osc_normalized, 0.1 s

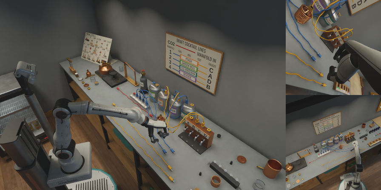R 705 -100 975, 15 -43 -89, 95 32 0, 18, tips 24 39 155, 24 95 156, 9 62 106, -14 57 94, -31 56 84. Base. Camera 461 -920 2029, 13 78 -61, 98 -21 -6

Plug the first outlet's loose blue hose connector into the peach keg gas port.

[0.002, 0.005, -0.062, 0.000, 0.000, 0.000, 0.75, 0.000, 0.000, 0.000, 0.000, 0.000, 0.000, 0.000, 0.000, 0.000, 0.000, 0.000, 0.000, 0.000, 0.000, 0.000, 0.000, 0.000, 0.000]
